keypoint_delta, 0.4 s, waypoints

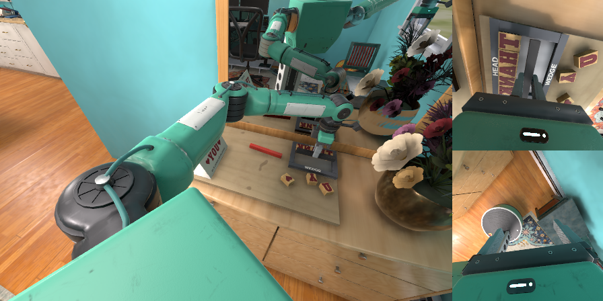R 524 266 -232, 0 100 0, 64 0 -76, 110. L 368 538 532, -1 100 -3, -36 -3 -93, 17. Base. Head 50 44. Camera 613, 0 70 71, 100 0 0

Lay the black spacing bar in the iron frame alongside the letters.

R499500500501500500501500499 L502505501503500507497499492 B500500500
